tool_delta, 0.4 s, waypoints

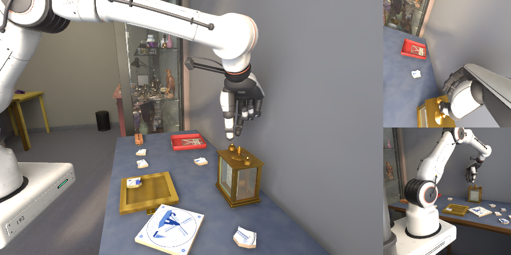R 127 198 593, -1 100 0, 42 0 91, 29, tips 21 41 176, 34 91 178, 9 92 178, -14 57 94, -30 56 84. Base. Camera 398, 0 30 96, 100 1 0

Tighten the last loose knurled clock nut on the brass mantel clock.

R502503503500501490499t499500500i500500500m500500500r500500500l500500500 B499500500
